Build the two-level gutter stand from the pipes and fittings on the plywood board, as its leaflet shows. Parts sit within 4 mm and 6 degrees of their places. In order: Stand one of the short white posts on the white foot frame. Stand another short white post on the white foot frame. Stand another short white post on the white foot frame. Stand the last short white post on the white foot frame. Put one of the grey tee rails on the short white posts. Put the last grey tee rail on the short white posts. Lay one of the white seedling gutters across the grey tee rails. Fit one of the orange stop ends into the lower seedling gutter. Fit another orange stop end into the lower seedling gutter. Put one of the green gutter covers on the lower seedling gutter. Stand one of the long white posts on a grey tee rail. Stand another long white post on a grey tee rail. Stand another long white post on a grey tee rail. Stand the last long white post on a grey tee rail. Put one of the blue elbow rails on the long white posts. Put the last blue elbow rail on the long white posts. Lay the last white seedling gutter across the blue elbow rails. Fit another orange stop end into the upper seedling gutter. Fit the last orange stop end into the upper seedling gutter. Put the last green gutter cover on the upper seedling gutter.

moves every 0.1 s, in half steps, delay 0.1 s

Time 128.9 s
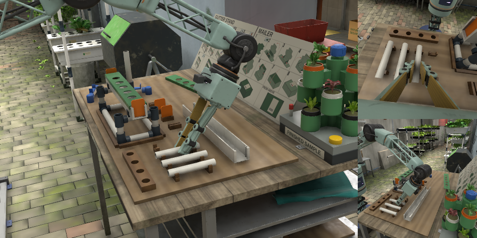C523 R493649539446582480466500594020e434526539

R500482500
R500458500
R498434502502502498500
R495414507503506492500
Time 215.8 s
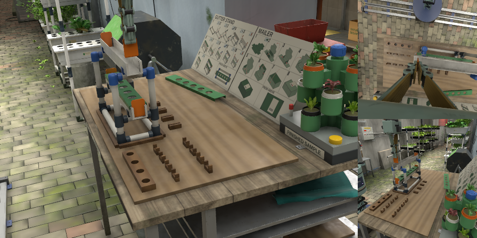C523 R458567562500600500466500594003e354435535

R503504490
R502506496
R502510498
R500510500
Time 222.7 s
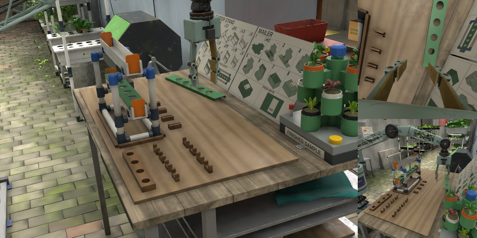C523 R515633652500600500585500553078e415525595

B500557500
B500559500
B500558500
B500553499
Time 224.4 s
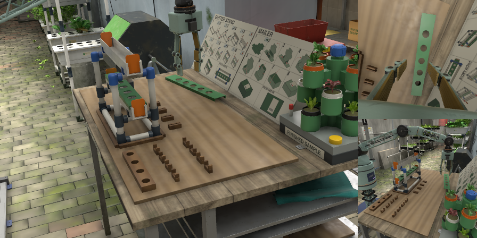C523 R502633692500600500585500552078e400526636

R518532514
R517544512
R513542509
R507528505
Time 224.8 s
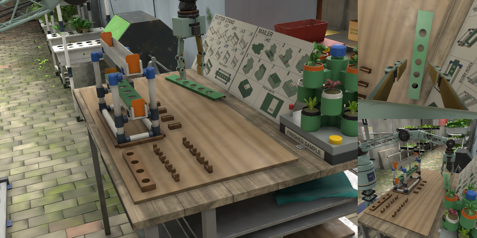C523 R505639694499600499585501552078e403536638

R504520504
R500510500
R500502500
hold
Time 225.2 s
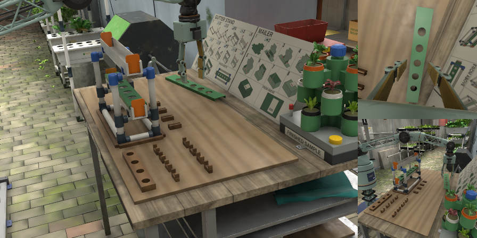C523 R506643695500600499585500552078e403540639

hold
hold
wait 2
R500510500
R500522500
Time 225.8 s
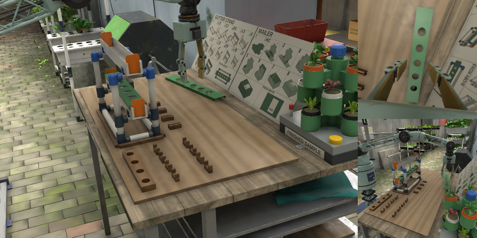C523 R506643695500600500585500552078e403539639

R500534500
R500534500502500500500
R502526500
R500516500
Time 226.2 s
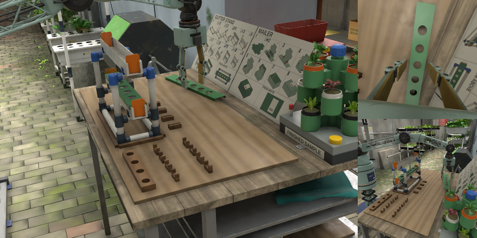C523 R506649695500600500585500552078e404542639

R500508500
R500502500
hold
R500500500500500500475
hold
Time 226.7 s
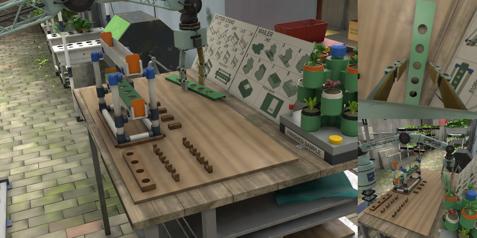C523 R506651694500600500585500552078e404542639

hold
hold
hold
R500500500500500500493
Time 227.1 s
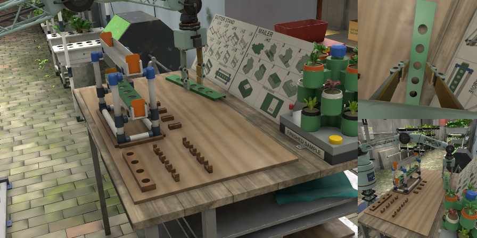C523 R506651694500600500585500552057e404542639

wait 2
R500494500
R500482500
R493460493
R484438478
R472420463
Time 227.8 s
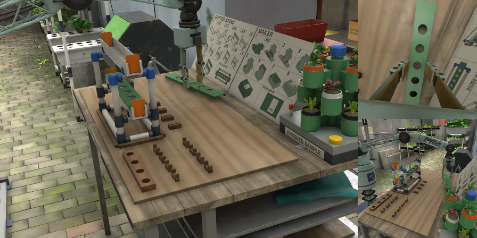C523 R505647694500600500585500552057e403539638

R463416450
R456418442498502502500
R453420439498504504500
R453420437498506504500
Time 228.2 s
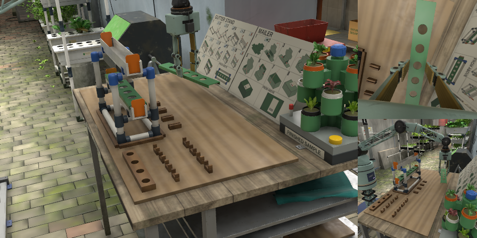C523 R498631684502600501585498552057e396512631

R453422435498506504500
R451424433496506504500
R451426433496508504500
R451426431496508504500
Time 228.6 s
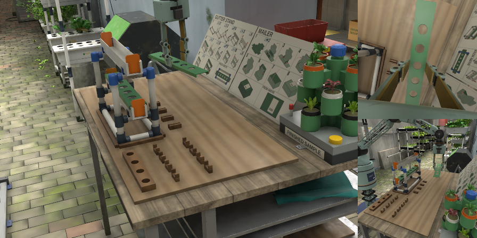C523 R488615671502600502587498548057e387489621

R451426431498506504500
R449428431498506504500
R448430429496506504500
R448432429496506504500
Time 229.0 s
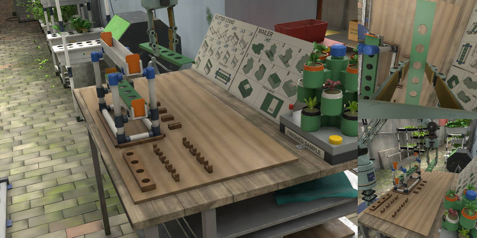C523 R477599656502600502590498544057e375471611

R448434429496506504500
R448434427498506504500
R446434425498506504500
R446436423498508504500
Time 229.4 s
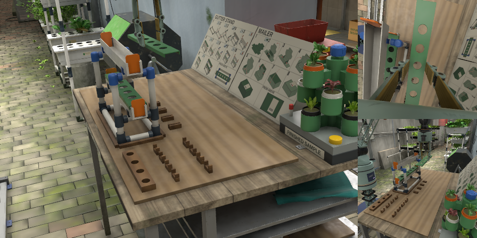C523 R466586641502600501592498540057e363456600

R446440423496508504500
R446444423496506504500
R444448421496504504500
R444458423
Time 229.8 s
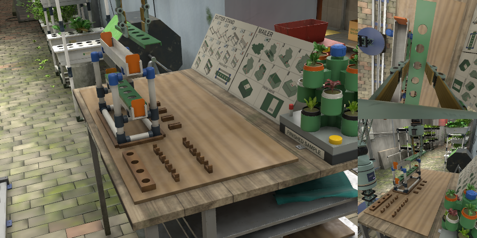C523 R454573625502600502593498536057e349443590

R448476429
R460498444
R476522462
R490536481
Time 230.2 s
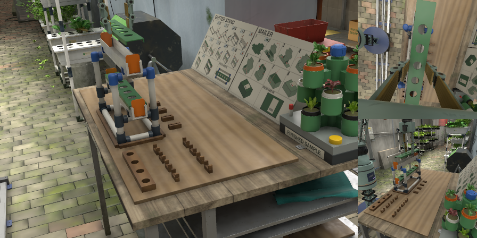C523 R443568610501600502594498535057e338436581

R497534492
R500520498
hold
hold
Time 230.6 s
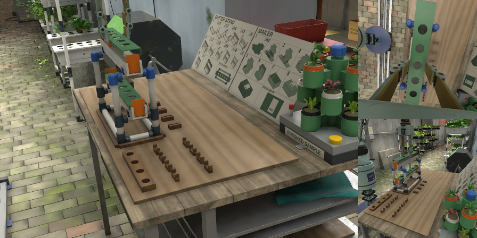C523 R442574607500600500594500535057e339437581

hold
hold
hold
R500500500
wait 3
R498500502502502500500
R496502504504502502500
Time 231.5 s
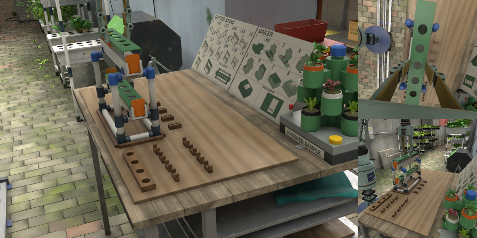C523 R442574608500600500594500535057e340437581

R496506502506500501500
R500508500504500502500
R502508498504500502500
R501506494
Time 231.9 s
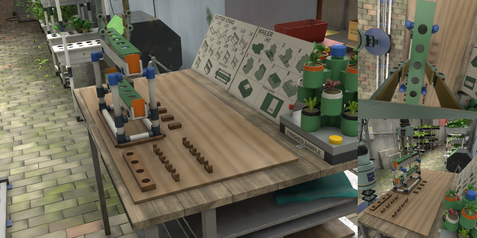C523 R441575608499600504594500534057e340437581

R501506492498500500500
R502506496496500498500
R500508502494500497500
R498510502494500497500
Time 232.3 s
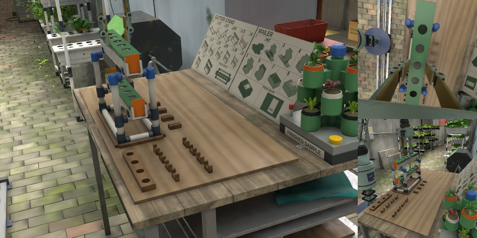C523 R442577607499600503594500534057e341437580

R498510502
R500512500
R500510500
R500508500
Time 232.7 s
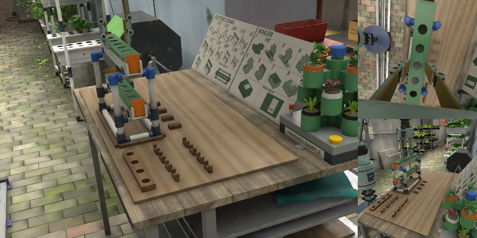C523 R442580607500600500594500534057e341438582

R500508502
R500508502
R500508500
R500504500
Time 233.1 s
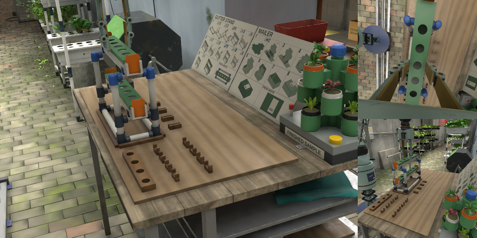C523 R442581608500600500594500534057e342438582

R500502500
hold
hold
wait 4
R500500500500500500521
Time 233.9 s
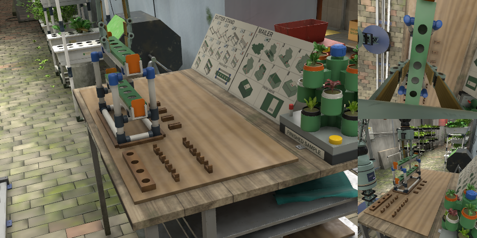C523 R442582607500600500594500534057e342438582

hold
hold
hold
hold
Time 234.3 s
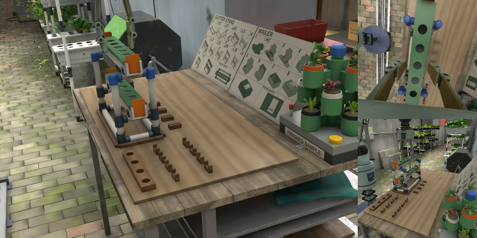C523 R442582607500600500594500534078e342438582

hold
R500494500
R500480500
R506456503
R521432508
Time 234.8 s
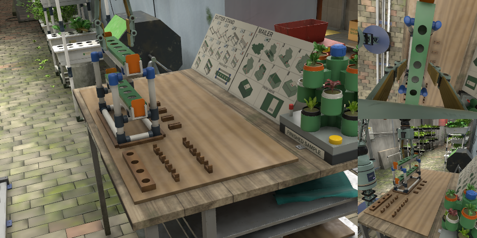C523 R442579607500600500594499534078e341438582

R535418512500500502540
R550412517500500502540
R556422520500500500540
R552438519500500500540
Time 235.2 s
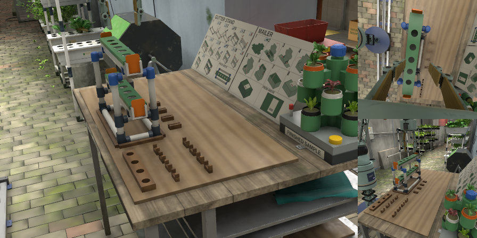C523 R450561610500600501594500534092e341438582

R542462516500500500540
R529486509500500500540
R517500506500500500540
R506502501500500498533
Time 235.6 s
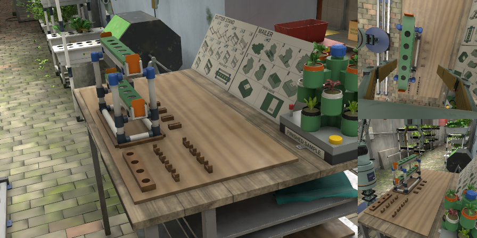C523 R458554613499600500594500534150e347441584

R502500500500500498500
hold
hold
hold
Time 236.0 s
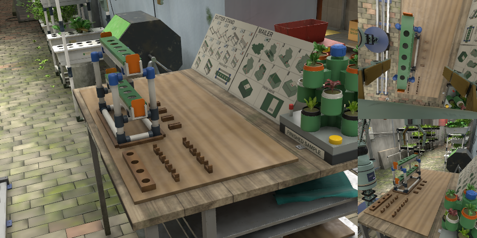C523 R458555613500600500594500534175e347441584

hold
hold
hold
hold
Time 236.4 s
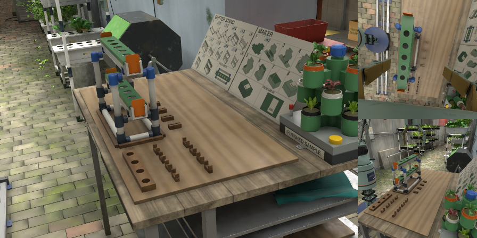C523 R458554613500600500594500534175e347441584

hold
hold
hold
hold
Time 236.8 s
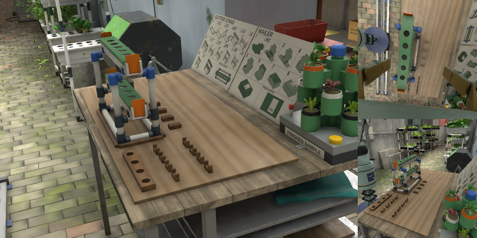C523 R458554613500600500594500534175e347441584

done
